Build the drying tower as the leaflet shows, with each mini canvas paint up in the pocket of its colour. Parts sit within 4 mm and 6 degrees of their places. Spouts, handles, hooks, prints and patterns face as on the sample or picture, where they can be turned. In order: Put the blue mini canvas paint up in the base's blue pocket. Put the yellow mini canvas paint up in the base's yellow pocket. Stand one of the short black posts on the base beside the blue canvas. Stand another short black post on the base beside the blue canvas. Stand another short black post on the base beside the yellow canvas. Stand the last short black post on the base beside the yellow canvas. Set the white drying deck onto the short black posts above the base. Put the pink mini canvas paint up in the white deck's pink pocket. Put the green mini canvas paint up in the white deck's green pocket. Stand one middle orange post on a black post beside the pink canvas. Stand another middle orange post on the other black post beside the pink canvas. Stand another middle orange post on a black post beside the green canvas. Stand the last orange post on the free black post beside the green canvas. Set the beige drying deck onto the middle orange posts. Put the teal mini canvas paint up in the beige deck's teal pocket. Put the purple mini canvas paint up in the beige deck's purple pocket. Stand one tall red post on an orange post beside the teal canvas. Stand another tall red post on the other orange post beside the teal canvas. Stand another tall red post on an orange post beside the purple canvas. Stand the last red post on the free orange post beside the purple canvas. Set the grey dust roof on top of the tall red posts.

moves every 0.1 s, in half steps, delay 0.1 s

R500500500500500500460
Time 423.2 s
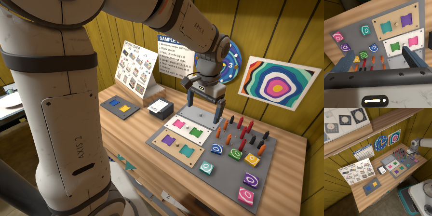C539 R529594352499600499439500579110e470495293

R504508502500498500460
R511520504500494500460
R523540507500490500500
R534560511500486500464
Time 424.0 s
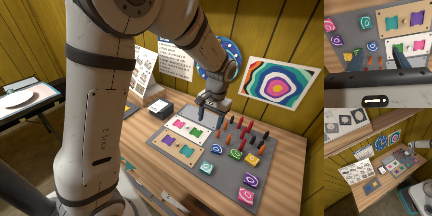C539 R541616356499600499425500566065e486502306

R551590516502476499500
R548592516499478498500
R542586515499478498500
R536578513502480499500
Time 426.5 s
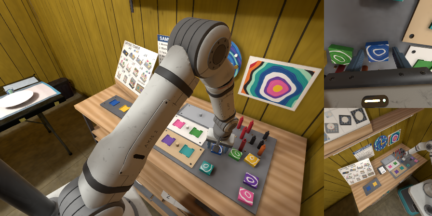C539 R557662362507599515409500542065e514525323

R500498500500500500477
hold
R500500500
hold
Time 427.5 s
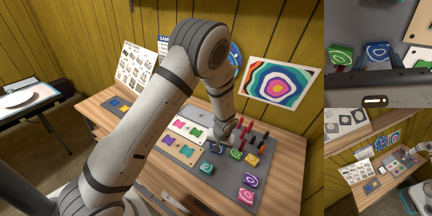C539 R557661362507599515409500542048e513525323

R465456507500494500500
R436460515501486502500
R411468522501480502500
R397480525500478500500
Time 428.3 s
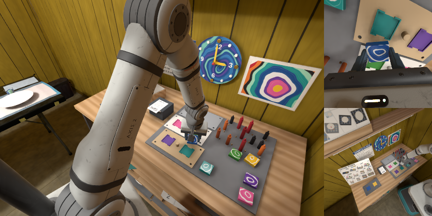C539 R522651371503598517402500518048e492512325

R390496528501478502500
R391498530501478502500
R392498532501478502500
R393498536501478502500
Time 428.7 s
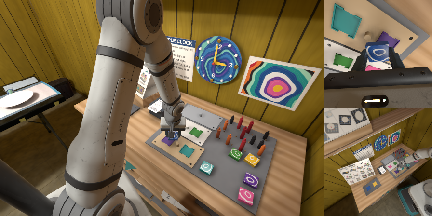C539 R498651377500598518400500502048e480510328

R393498542500478503500
R395498548500478503500
R399498552501476502500
R402498557502476503500
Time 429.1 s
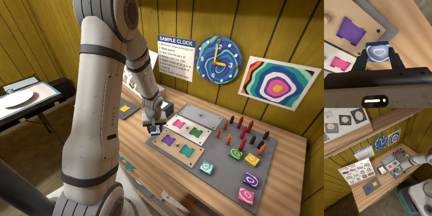C539 R476650386496598517401499485048e468510333

R404498563502478503500
R407498566501478502500
R411498571501478502500
R415498573501478502500
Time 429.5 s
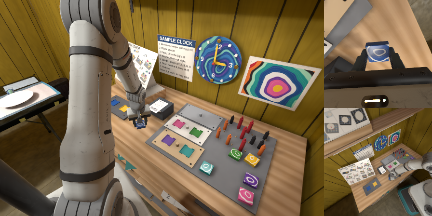C539 R456650400492598517405498469048e458514340

R418498577501478502500
R422498582501478502500
R427498586500478503500
R431498587501478502500
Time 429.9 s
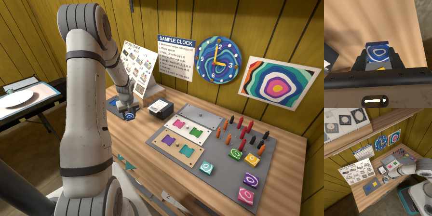C539 R439650417489598515412497453048e450521348

R433500589501478502500
R434500591501478502500
R437500591501478502500
R437500591501478502500
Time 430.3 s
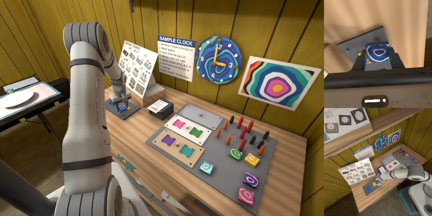C539 R425650436486598513421497439048e444533358

R437500591501478502500
R437500591501478502500
R442502584501480502500
R449504574501482502500
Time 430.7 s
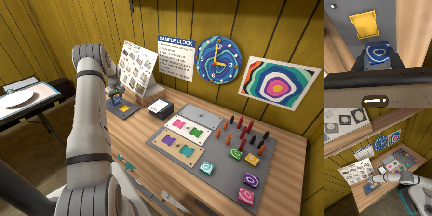C539 R412651455483598510431496427048e438550368

R459510558501486502500
R471514544503490500500
R485514522
R495512507
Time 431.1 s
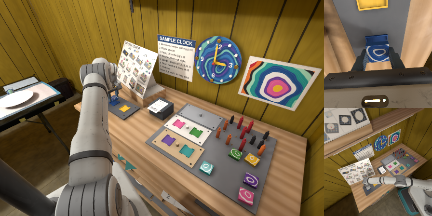C539 R405654465482598510437496422048e435565373

R500508500
hold
hold
hold
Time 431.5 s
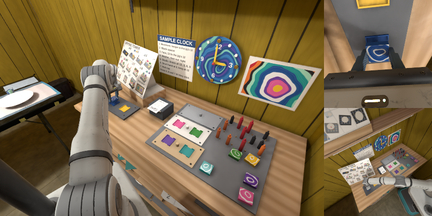C539 R405655465482598510437496422048e435566373

hold
R498504501496498498500
R496508501495498497500
R497512500496500495500
R497508500
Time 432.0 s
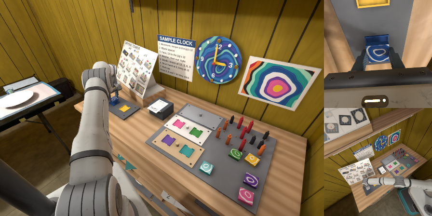C539 R405656465484598507437496422048e434570374

R499508498500500500500
R500508500
R500508500
R500508500
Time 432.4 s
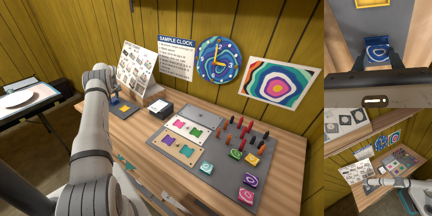C539 R405658465484598507437496422048e434571374

R500508500
R500508500
R503506500
R504506499500500497500
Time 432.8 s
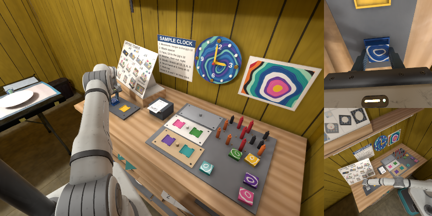C539 R405659465484598508437496422048e434572374

R502508499499500496500
R500510497499500496500
R500512497498500494500
R500514497498500494500
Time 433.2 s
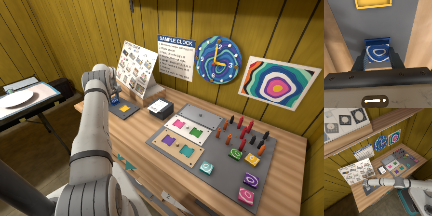C539 R405660465487599509437499422048e433572374

hold
R499512498499500496500
hold
hold
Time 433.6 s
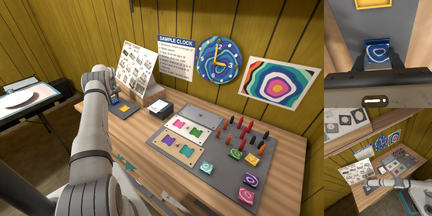C539 R405660465489599509437500422048e432572374

R499510498
hold
hold
R499504498
R499500498
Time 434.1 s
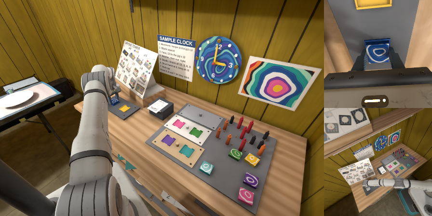C539 R405660465489599509437500422048e432572374

R499492498498500504500
R500484500498500507500
R501484502499500508500
R500490500
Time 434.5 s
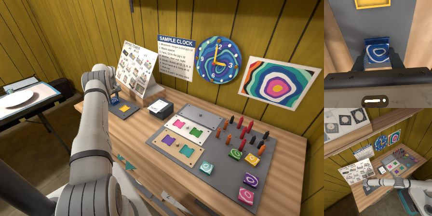C539 R405658465485599508437497422048e433571374

R499496498500500503500
hold
hold
hold
hold
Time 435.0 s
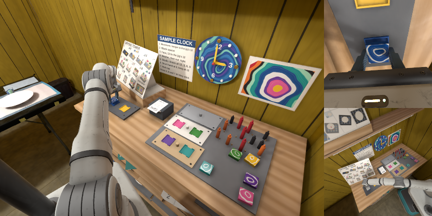C539 R405658465484598507437496422048e434571374

R500504500501500502500
R500508500
R500508500
R500508500
R502506499
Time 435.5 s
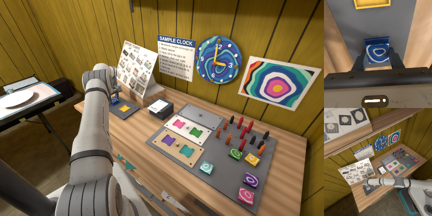C539 R405659465483598508437496422048e434571374

R503504500500500497500
R503504500501500494500
R500506500501500494500
R499508498501500494500
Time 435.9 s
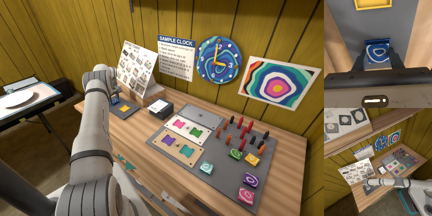C539 R405660465486599508437498422048e433572374

R499508498
R497508500499500498500
R497510500499500498500
hold
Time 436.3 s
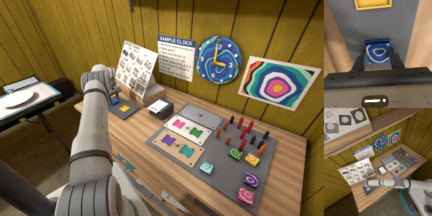C539 R405660465489599509437500422048e432573374

hold
R499504498
R499498498
R499490498500500503500
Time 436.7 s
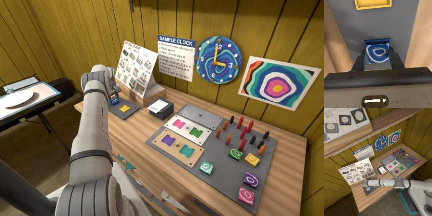C539 R405660465489599509437500422048e432572374

R500484500499500506500
R501486502499500508500
R500492500498500507500
hold
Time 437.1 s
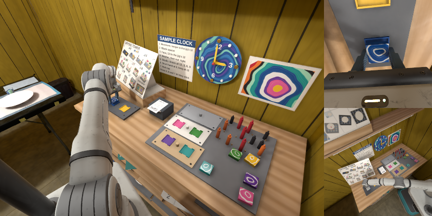C539 R405658465485599508437496422048e434571374

R497498500501500502500
R498498501501500502500
R500498500
hold
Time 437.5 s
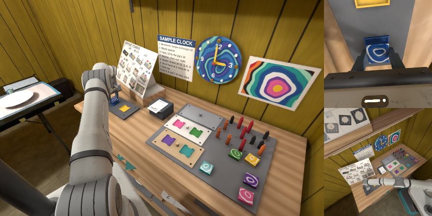C539 R405658465484598508437496422048e434570374

hold
R500504500
R500508497
R500510497
R500508500
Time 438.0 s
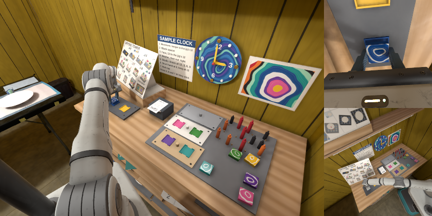C539 R405659464484598508437496422048e434570374

R501508502499500498500
R503508500500500497500
R503510500502500496500
R503512500501500494500
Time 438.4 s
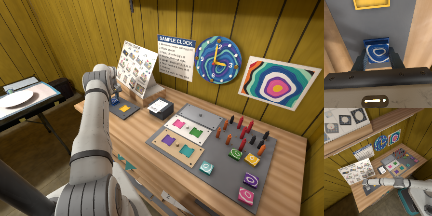C539 R405659464485599508437496422048e433571374

R503514500501500494500
R503514500502500493500
R503514500
R500514500500500497500
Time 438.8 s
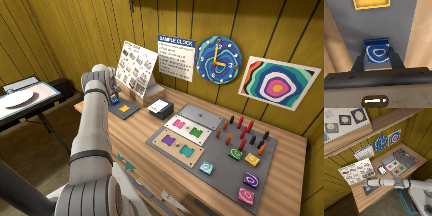C539 R405660464488599508437499422048e432572374

R500512500500500497500
hold
hold
R500504497
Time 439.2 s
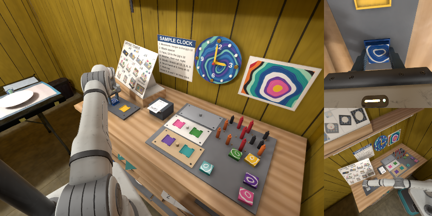C539 R405660465489599509437500422048e432572374

R500500497
R499492498500500503500
R500484500498500507500
R500482500499500508500
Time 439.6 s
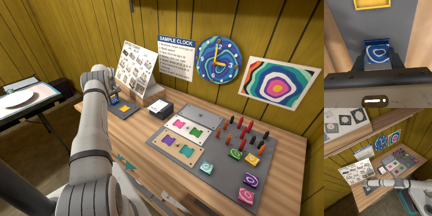C539 R405659464488599508437499422048e433571374

R500490500499500506500
R500496500500500503500
hold
hold
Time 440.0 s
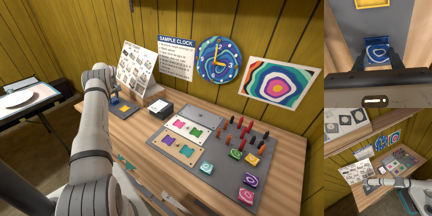C539 R405658464484598508437496422048e434570374

hold
hold
R500496500504500505500
R502494499506500508500
R503494498505500506500
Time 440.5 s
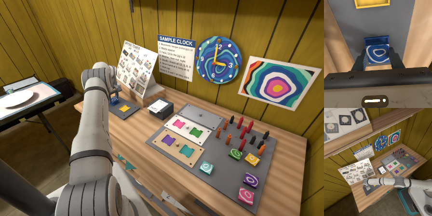C539 R405657464482598510437496422048e435567373

R502496499504500505500
hold
hold
hold
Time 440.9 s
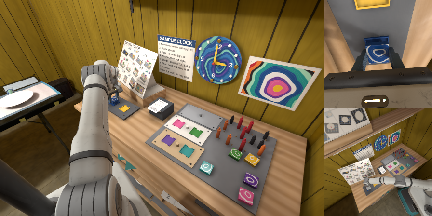C539 R405657464480597512437496422048e435565373

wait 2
R500504497501500502500
R500508497
R502508499
R500508500
